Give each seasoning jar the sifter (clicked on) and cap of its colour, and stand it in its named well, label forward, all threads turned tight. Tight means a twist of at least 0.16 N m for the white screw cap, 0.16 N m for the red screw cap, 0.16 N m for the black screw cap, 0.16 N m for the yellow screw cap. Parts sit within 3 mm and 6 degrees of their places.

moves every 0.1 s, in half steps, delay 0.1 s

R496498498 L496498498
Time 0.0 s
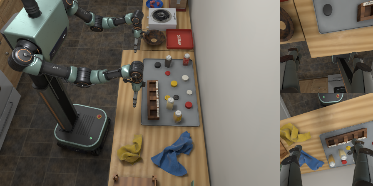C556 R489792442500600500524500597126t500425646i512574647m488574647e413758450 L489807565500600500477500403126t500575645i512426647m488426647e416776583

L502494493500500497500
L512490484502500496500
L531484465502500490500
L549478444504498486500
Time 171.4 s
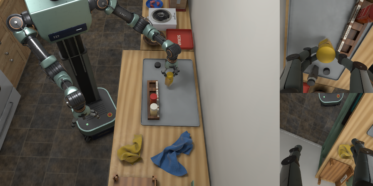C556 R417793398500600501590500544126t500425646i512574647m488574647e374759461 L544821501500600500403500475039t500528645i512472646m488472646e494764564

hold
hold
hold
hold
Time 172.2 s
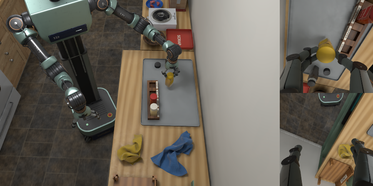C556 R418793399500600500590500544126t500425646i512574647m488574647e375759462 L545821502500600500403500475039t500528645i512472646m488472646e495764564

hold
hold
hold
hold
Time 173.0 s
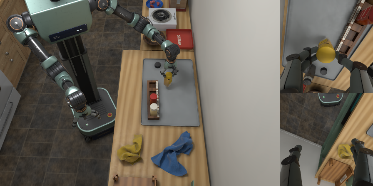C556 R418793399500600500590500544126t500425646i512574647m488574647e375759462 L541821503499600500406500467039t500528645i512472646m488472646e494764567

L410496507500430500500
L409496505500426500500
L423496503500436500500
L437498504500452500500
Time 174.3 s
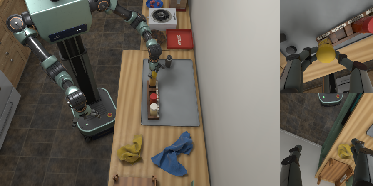C556 R418792400500600500590500544126t500425646i512574647m488574647e375759462 L515821504500600500449500414039t500528645i512472646m488472646e488767579

hold
hold
hold
L498496501
hold
L498496504
L497496503
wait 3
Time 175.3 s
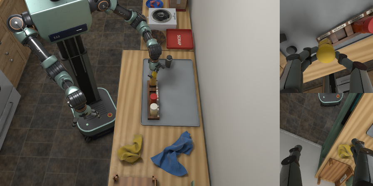C556 R418792400500600500590500544126t500425646i512574647m488574647e375759462 L516821504500600500449500414039t500528645i512472646m488472646e488767579

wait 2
L492502494506500492500
L488508486511500485500
L483510483515500484500
L484510488514500485500
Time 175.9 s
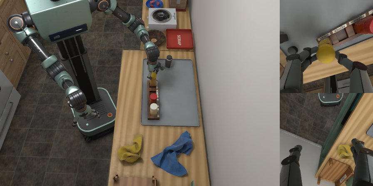C556 R418792400500600500590500544126t500425646i512574647m488574647e375759462 L515823503506600505449508414039t500528645i512472646m488472646e484772575

L489508494508500491500
L494506500
L496502501502500499500
L492500497
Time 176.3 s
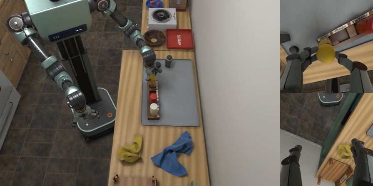C556 R418792399500600500590500544126t500425646i512574647m488574647e375759462 L513825501511599510450515415039t500528645i512472646m488472646e477778569

L489496491
L488496492
L493496498497500503500
L498498504494500505500
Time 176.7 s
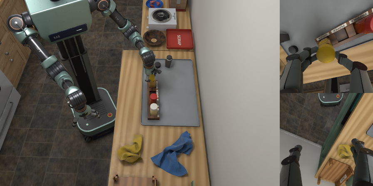C556 R418793399500600500590500544126t500425646i512574647m488574647e375759462 L512825500511599511450515415039t500528645i512472646m488472646e475780567

R497498503 L506500510489500509500
L513502515486500512500
L514502517485500513500
L512502516486500512500
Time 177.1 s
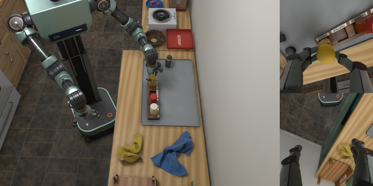C556 R418793400500600500590500544126t500425646i512574647m488574647e375759462 L514826502505600504449506414039t500528645i512472646m488472646e480775572

L506498510
L501496504497500503500
hold
hold
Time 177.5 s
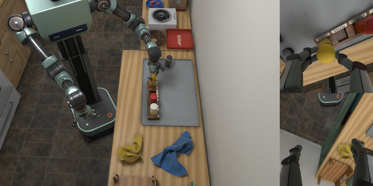C556 R418793400500600500590500544126t500425646i512574647m488574647e375759462 L515827504500600499449499414039t500528645i512472646m488472646e485770578

L496504501t500471489i500523492m500524492
L497512503t500475491i500521494m500521493
L497514503t500477492i500519494m500519494
L498512501t500479493i500517495m500518495
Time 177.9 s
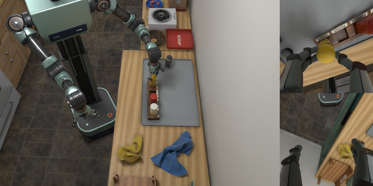C556 R418793399500600500590500544126t500425646i512574647m488574647e375759462 L515829504500600499449499414039t500529645i512472646m488472646e484771578

L497508500t500480494i500516495m500517495
L496504501500504500500t500481495i500515496
L496500501500518500500m500516496
L497502503502538499500t500481494i500514496m500515496
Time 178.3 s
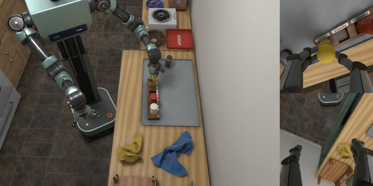C556 R418793399500600500590500544126t500425646i512574647m488574647e375759462 L515831503500600499447499415040t500529645i512472646m488472646e483772577

L497502503500562500500t500482494
L497502503500582500500m500514496
L497502503500600500500t500482495
L497500503499614498500i500513497
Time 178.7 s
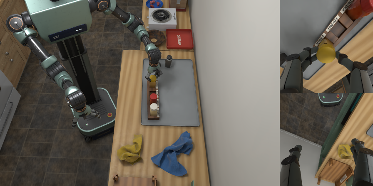C556 R418793400500600500590500544126t500425646i512574647m488574647e375759462 L515831503500600500414500449040t500529645i512472646m488472646e483772577

L497500503499620498500
L498502504500620500500
L498502504502622499500
L498500504500618500500
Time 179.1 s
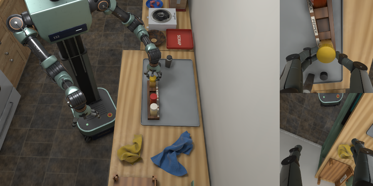C556 R418793400500600500590500544126t500425646i512574647m488574647e375759462 L515831504500600499405500531040t500529645i512472646m488472646e483772577

L498502504500618500500
L498502504500620500500
L497500503499620498500
L498502501500620500500
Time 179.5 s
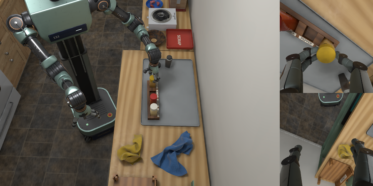C556 R418793400500600500590500544126t500425646i512574647m488574647e375759462 L515831504500600499460501592040t500529645i512472646m488472646e483772577

L498502501502620499500
L498500501500618500500
L498500501499618498500
L498502501499620498500
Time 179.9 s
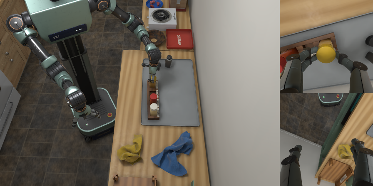C556 R418793400500600500590500544126t500425646i512574647m488574647e375759462 L516831504500600500542500591040t500529645i512472646m488472646e483772577

L498502501500618500500
L498502501500620500500
L498502501500622500500
L498500501499620498500
